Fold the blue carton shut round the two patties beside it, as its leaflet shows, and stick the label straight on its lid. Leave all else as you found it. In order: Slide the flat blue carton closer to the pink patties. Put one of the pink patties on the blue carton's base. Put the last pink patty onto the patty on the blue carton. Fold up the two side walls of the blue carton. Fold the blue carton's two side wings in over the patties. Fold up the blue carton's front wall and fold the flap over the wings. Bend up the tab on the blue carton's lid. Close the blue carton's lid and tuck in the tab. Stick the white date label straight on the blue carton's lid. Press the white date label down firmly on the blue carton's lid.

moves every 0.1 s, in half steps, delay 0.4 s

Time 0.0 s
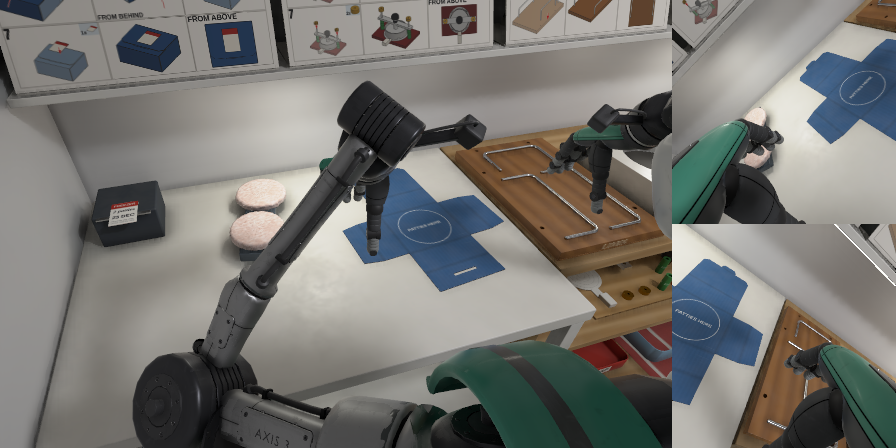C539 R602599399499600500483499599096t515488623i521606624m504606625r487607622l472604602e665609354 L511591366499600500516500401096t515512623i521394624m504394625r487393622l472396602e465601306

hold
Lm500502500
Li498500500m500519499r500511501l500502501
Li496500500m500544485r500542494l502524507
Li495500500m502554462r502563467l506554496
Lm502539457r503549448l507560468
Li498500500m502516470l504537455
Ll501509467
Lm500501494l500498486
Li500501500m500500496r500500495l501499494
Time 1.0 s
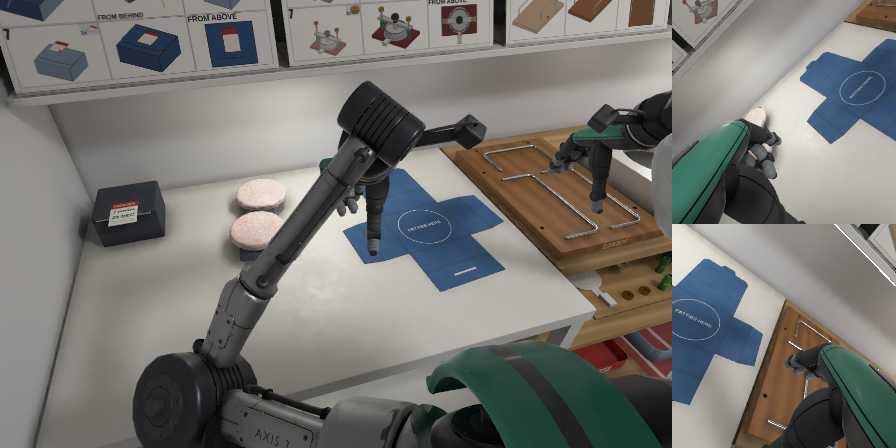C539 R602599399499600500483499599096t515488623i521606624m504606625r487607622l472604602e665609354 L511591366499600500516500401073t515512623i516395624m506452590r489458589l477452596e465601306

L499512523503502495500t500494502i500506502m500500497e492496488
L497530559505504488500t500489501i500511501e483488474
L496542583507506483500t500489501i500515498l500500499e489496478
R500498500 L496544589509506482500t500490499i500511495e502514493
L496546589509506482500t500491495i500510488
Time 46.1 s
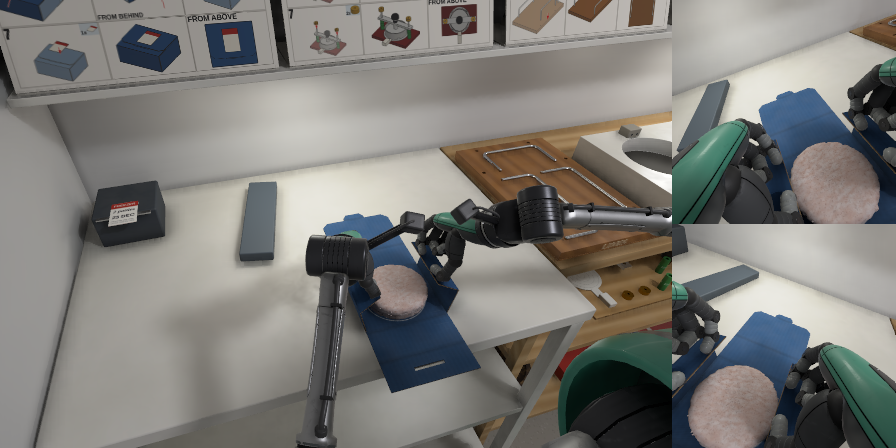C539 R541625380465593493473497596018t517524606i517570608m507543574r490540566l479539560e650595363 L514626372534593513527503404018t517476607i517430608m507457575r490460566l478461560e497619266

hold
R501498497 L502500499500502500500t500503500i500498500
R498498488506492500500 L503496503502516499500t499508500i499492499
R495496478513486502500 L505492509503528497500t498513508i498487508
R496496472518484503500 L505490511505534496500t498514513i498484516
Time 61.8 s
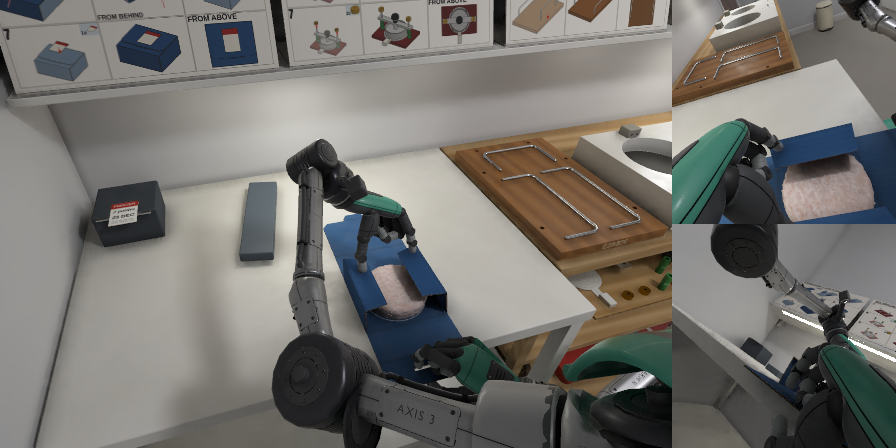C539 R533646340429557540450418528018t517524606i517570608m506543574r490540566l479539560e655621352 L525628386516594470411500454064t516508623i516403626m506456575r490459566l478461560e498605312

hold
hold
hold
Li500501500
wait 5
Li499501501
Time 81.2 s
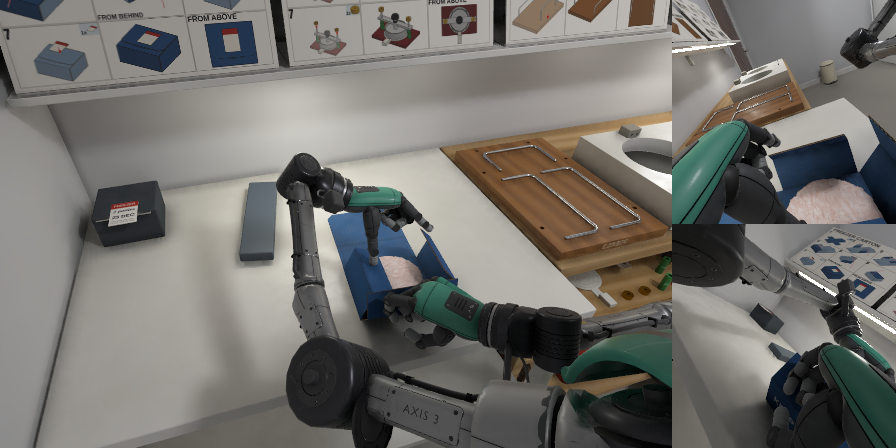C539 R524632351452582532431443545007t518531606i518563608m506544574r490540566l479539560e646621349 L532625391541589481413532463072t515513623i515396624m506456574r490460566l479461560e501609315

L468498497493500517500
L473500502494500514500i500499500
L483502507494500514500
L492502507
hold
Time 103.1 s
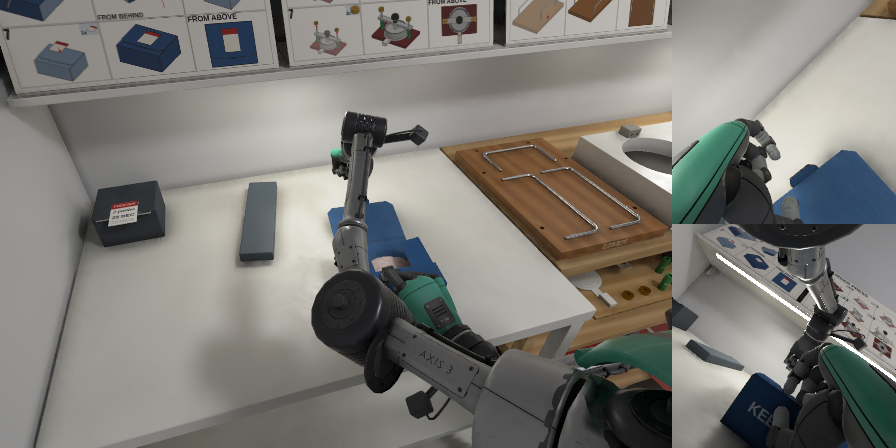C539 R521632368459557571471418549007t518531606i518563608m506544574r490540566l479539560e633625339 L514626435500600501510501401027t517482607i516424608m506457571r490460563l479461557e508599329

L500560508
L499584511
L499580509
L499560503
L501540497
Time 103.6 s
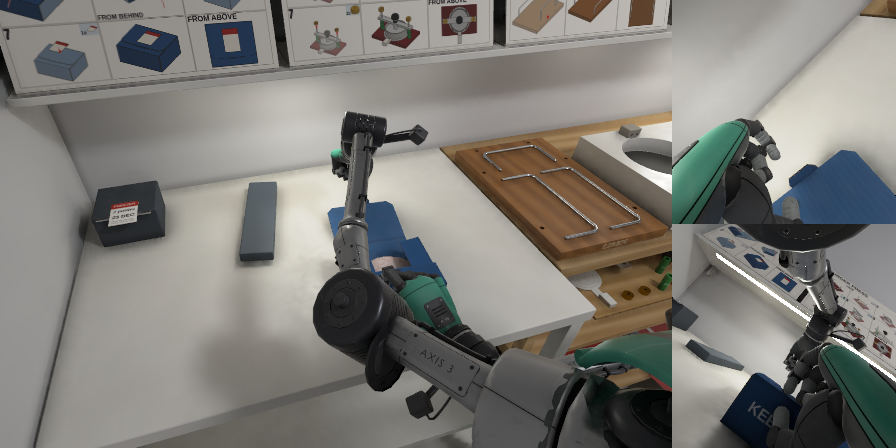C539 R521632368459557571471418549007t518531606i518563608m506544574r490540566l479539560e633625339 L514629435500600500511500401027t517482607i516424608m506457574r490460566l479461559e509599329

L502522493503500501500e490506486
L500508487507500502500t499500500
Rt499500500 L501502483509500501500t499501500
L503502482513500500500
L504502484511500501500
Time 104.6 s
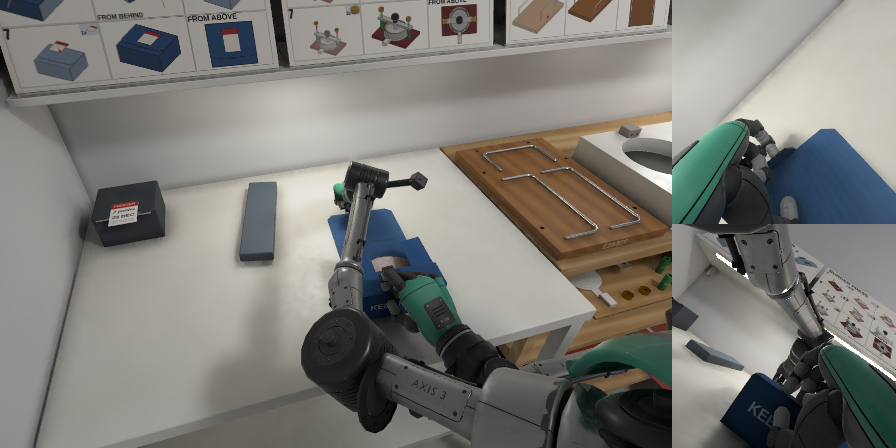C539 R521632368459557571471418549007t517531606i518563608m506544574r490540566l479539560e633625339 L516645432499600509510509401027t515481606i516422608m506457574r490460566l478461559e505607321

Rt499501500
L499506498498500501500i500504500
hold
Lt500501500
hold
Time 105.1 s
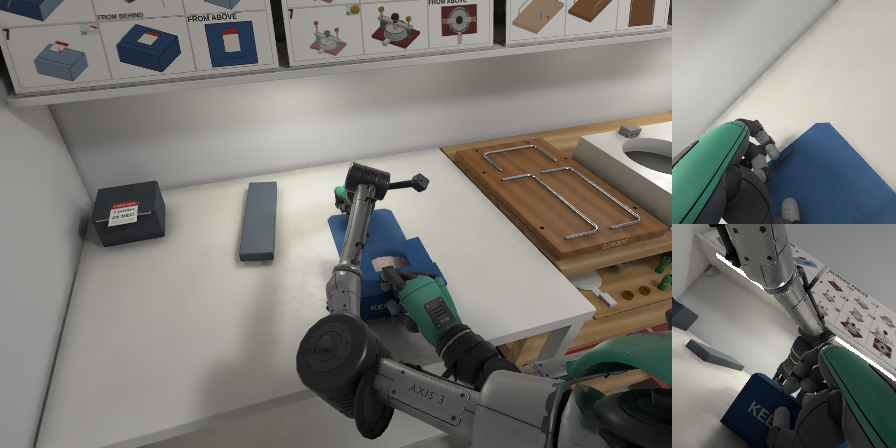C539 R521632368459557571471418549007t517531606i518563608m506544574r490540566l479539560e633625339 L516645430500600507510507401028t516483607i516423607m506457574r490460566l478461559e504608319

Li500500499
Rt500501500 L497498505
L496482516i499499500
Rt501500500i500497500 L495462525497500499500t500499500
L494442527496500499500
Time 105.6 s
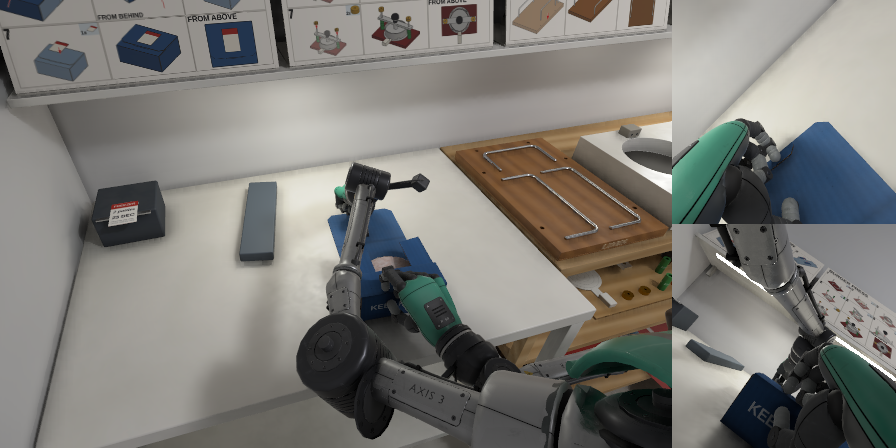C539 R521632368459557571471418549007t517532606i518563608m506544574r490540566l479539560e633625339 L516645430499600506510506401027t516483607i516426607m506457574r490460566l478461559e504608319

L494432523494500500500i500499501
L499430511494500500500
L499444504494500500500i500499500
L498472501496500499500
hold
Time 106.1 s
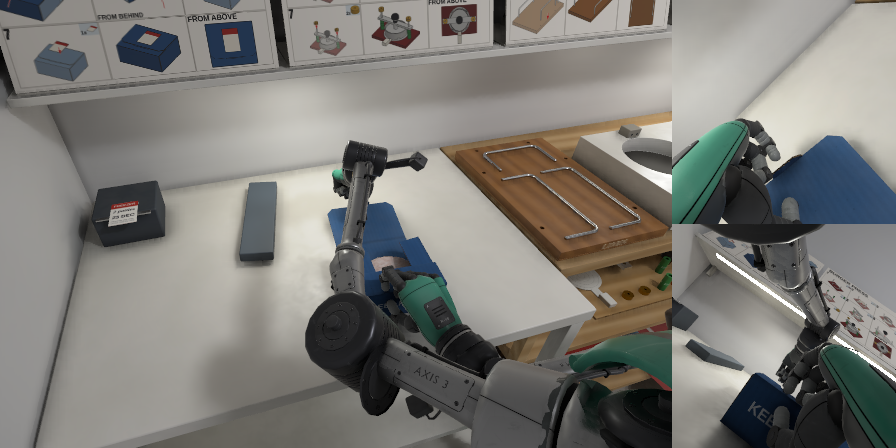C539 R521632368459557571471418549007t518532606i518563608m506544574r490540566l479539560e633625339 L515636434500600504510504401027t516483607i516425607m506457574r490460566l478461559e506604325

L501500502
hold
Lt500501501i500498501
Rt499500501 L498502501t501508508i499487505m499497510r500501504l501500501
Lt502524513i501472508m498479531r498495524l501501514
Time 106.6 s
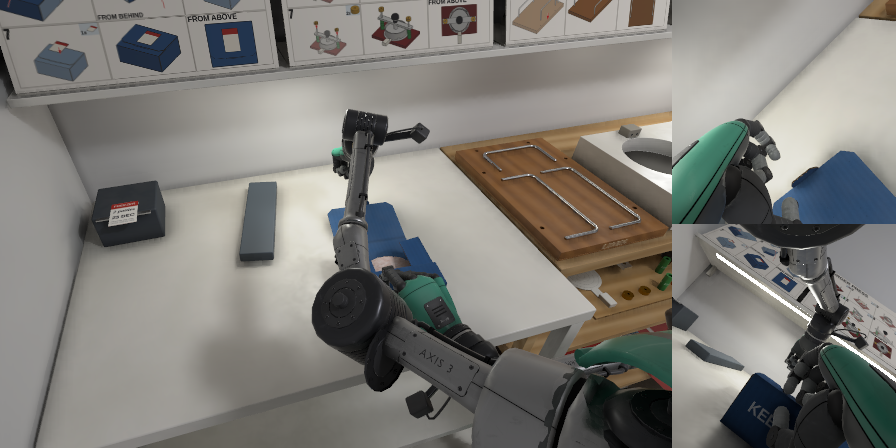C539 R521632368459557571471418549007t518532606i518563608m506544574r490540566l479539560e633625339 L515626435500600500510500401027t516483607i516424608m506457574r490460566l478461559e508598329

Rt499500500 Lt501538507i503462503m498438538r496461547l497484538
Lt496544491i505463494m499425523r497421536l492443540
Lt496528489i504478493m500437500r499419511l489417508
Lt498513490i502488494r501455494l493435485
Lt501503497r501487495l498469480
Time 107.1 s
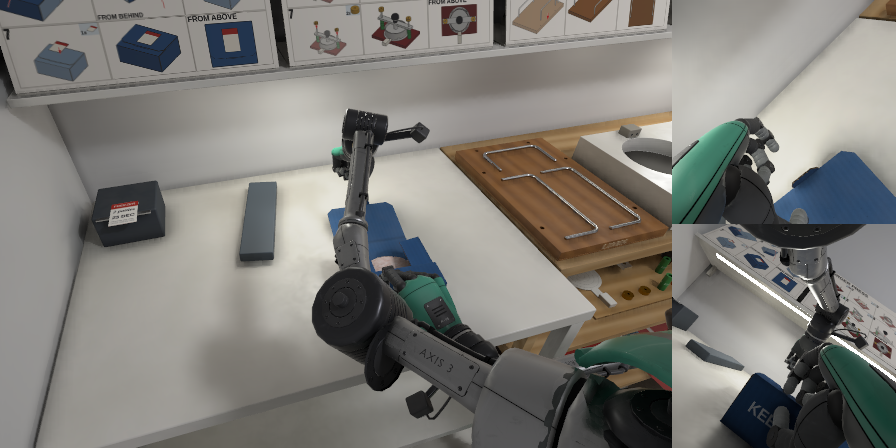C539 R521632368459557571471418549007t518532607i518563608m506544574r490540566l479539560e633625339 L515626435500600500510500401060t518499618i516402615m505446599r489459583l480462569e508598329

Lt501502497m500497498r500493495
L497502518506500500500l501497497
L495502550521502502500t500501499
L492502576533502504500r500498499
Ri500497499 L488504583537502505500
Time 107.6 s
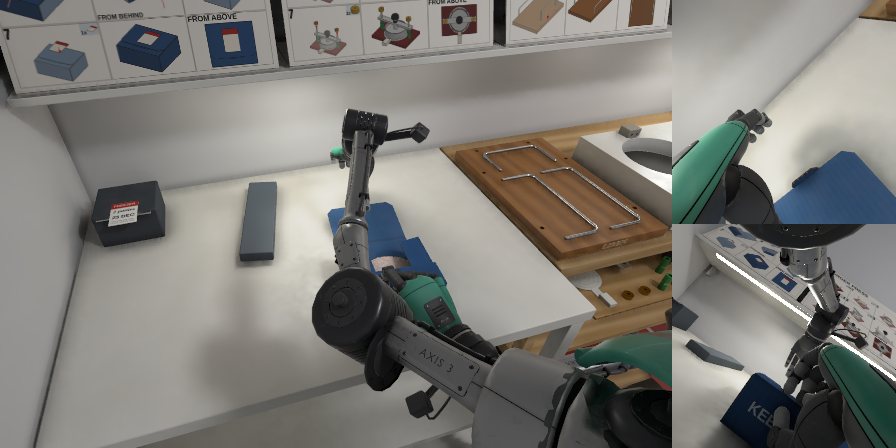C539 R521632368459557571471418549007t517531606i518563608m506544574r490540566l479539560e633625339 L515626435500600500510500401096t515535608i521370607m504371609r488376608l469377585e508598329

L489504585539504503500
L491504585539504503500
Rt500500501 L492518569531502505500
Ri500497500 L494550535518500503500
L499564504
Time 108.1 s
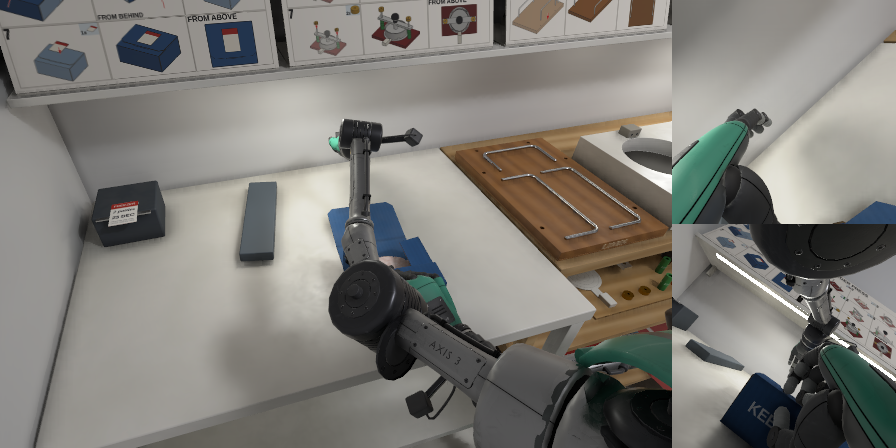C539 R521632368459557571471418549007t517531606i518563608m506544574r490540566l479539560e633625339 L513626452498597524508524403096t515537606i521370607m504370608r488369604l469375584e513599333

L503546482
L503516476e470522472
L504494480496500499500e476502482
L504476480487500500500
L508460470479500498500
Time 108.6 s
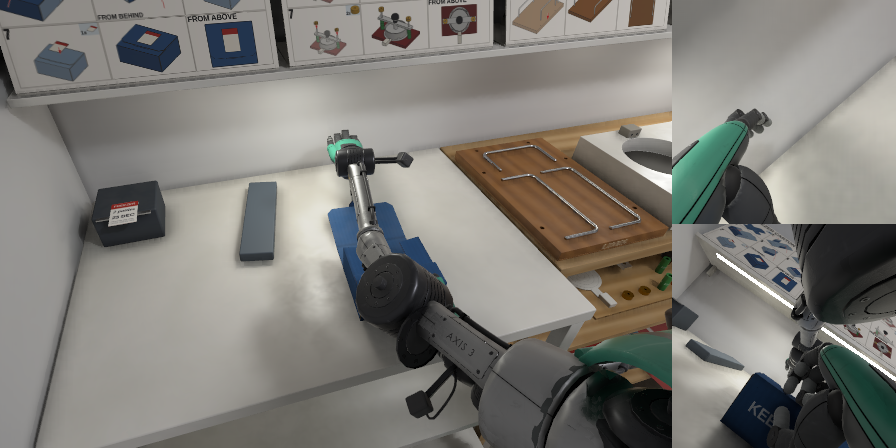C539 R521632368459557571471418549007t517532606i518563608m506544574r490540566l479539560e633625339 L512635463498591540506540409096t515537606i521370607m504370608r488369604l469375584e522601338

L508454460470500499500
Ri500496499 L512460450465500496500t499500500
L512470444463500497500
Rt501499500 L513472441463500497500t499500499
L515476439463500497500
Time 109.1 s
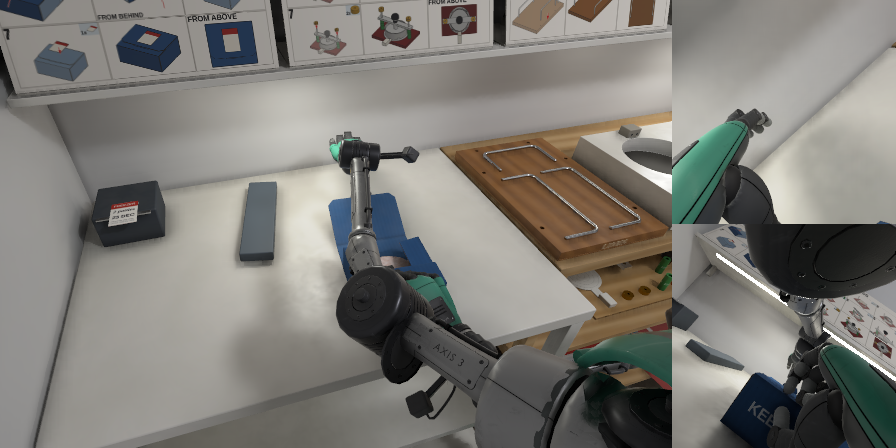C539 R521632368459557571471418549007t517532606i518563608m506544574r490540566l479539560e633625339 L514630455498595530507530405096t515536607i521370607m504370608r488369604l469375584e516602334

L515482435467502496500t501501498
L515490433472502496500
L514498431474500498500t502502499
Ri500496500 L514506431479500498500
Rt499500500 L515516433485500498500e468512464
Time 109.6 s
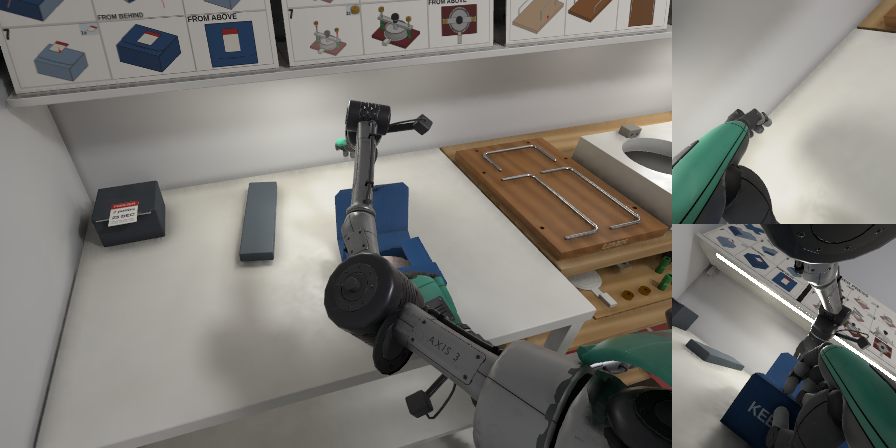C539 R521632368459557571471418549007t518531606i518563607m506544574r490540566l479539560e633624339 L517623438500600498507498400096t514535607i521370607m504370608r488369604l469375584e512596333

L515524433491500499500e463514455
L515528433
L514526437497500499500t499500500
Rt500501500i500497500 L511524446496500499500
L507520462t499499500
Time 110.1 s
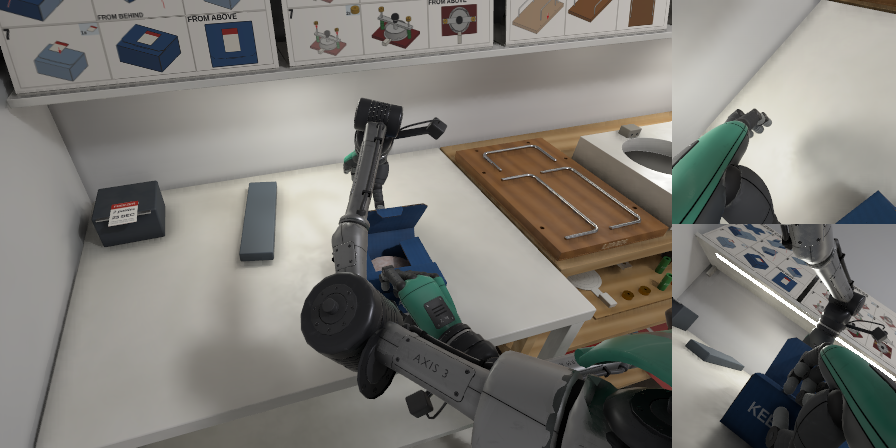C539 R521632368459557571471418549007t518531606i518562608m506544574r490540566l479539560e633625339 L521624418501598481507481402096t515537605i521370607m504370608r488369604l469375584e505597326

L503510482
L501504496497500499500
Lt501500500
hold
hold
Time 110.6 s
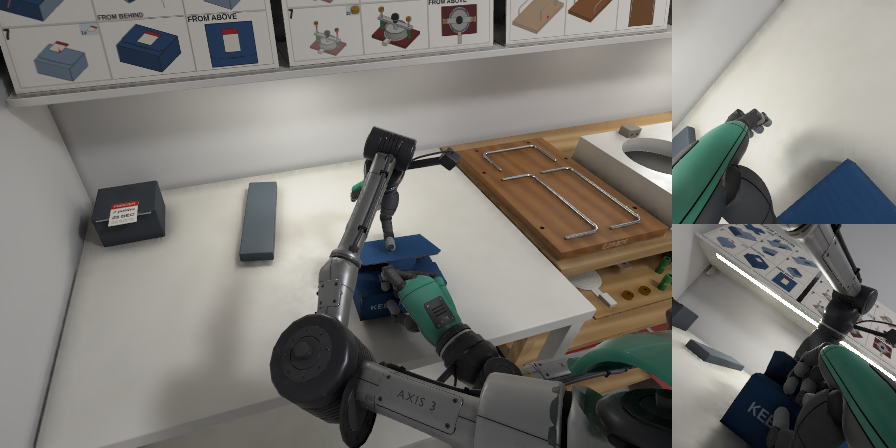C539 R521632368459557571471418549007t517531606i518562608m506544574r490540566l479539560e633625339 L524630404501598478507478403096t514537605i521370607m504370608r488369604l469375584e498601314

Lt502500501
L499500503
hold
L499500503
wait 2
L500510500
L499518503
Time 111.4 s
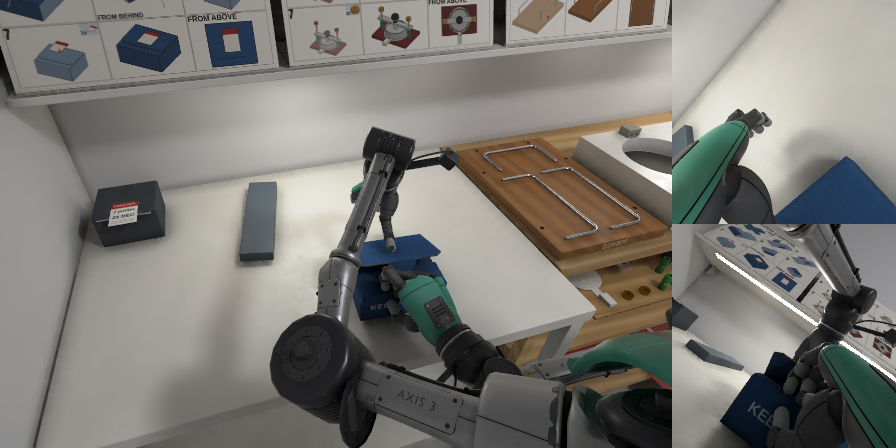C539 R521632368459557571471418549007t517531606i518562608m506544574r490540566l479539560e633625339 L524630404502597477507477403096t515537606i521370607m504370608r488369604l469375584e498601314

Ri500497499 L497520505
L498516507
L497512511
L496510516
L496508516
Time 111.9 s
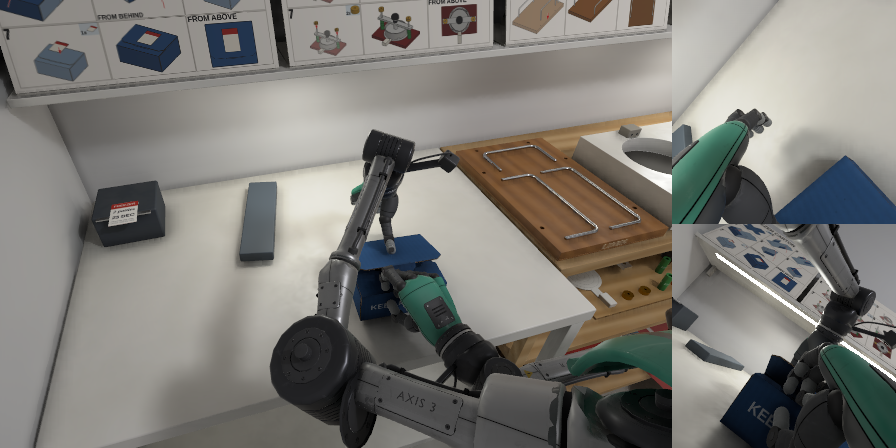C539 R521632368459557571471418549007t517531606i518563608m506544574r490540566l479539560e633625339 L524631404502597477507477403096t516537606i521370607m504370608r488369604l469375584e498602314

L497508511t499499500
L499506504
L501502496t499499501
L501500491
Ri500496500 L501500489
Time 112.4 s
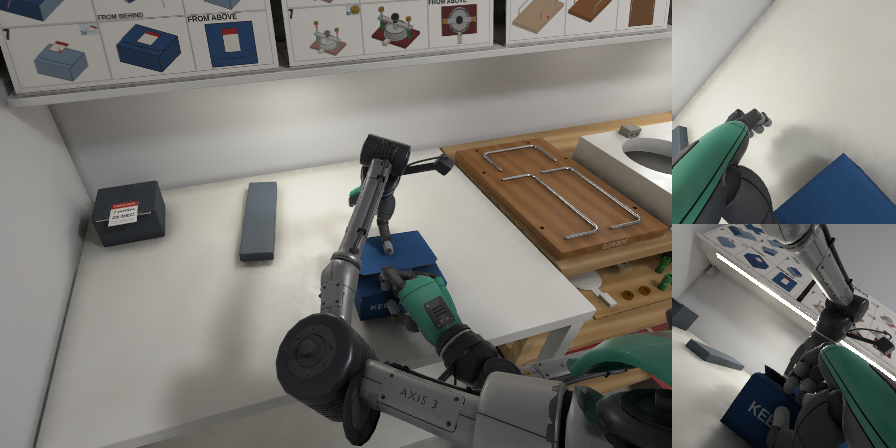C539 R521632368459557571471418549007t517532606i518563608m506544574r490540566l479539560e633625339 L523634407502597477507477403096t516537606i521370607m504370608r488369604l469375584e499603316

L501502491
L501504491
L502504493
L500506494
L500508494t499500500
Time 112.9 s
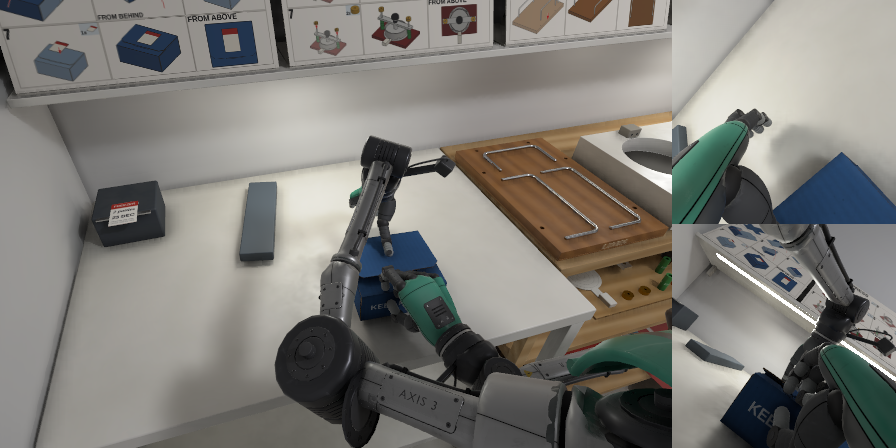C539 R521632368459557571471418549007t517532606i518563608m506544574r490540566l479539560e633625339 L524635405501597477507477403096t515536606i521370607m504370608r488369604l469375584e498603315

L500508494
L501508496
L501504497
L499492498
L500470500504502501500
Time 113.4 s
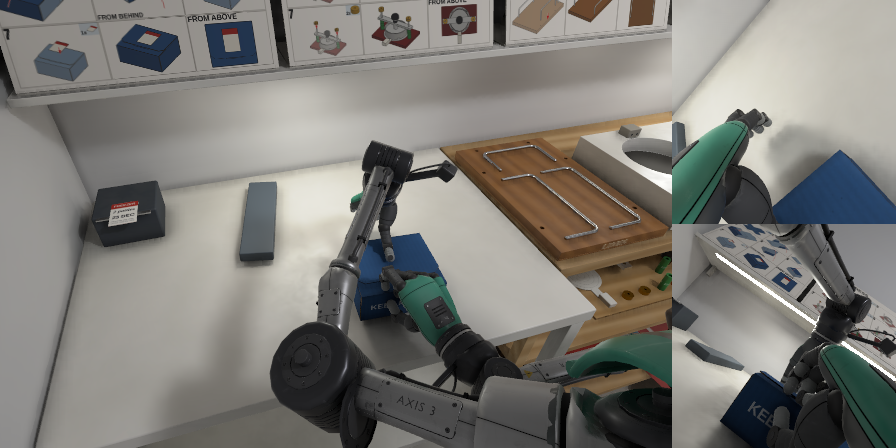C539 R521632368459557571471418549007t517532606i518563608m506544574r490540566l479539560e633625339 L524636403502597477507477403096t515536606i521370607m504370608r488369604l469375584e497603313

L499434503517502501500
L499412503525500501500t501500500
Ri500496499 L498438501517500501500
hold
L499500503500500500500
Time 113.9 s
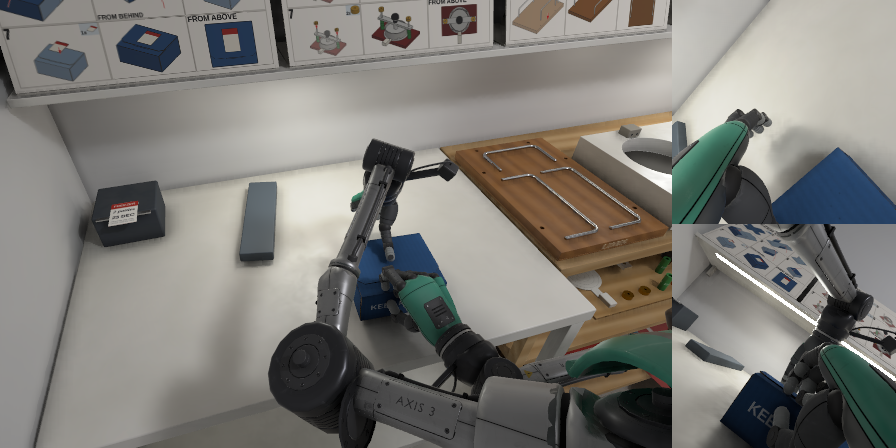C539 R521632368459557571471418549007t517532606i518563608m506544574r490540566l479539560e633625339 L524633402501597478507478403096t514536606i521370607m504370608r488369604l469375584e497603313

hold
hold
Le505510503
Le513526507
Le520538511
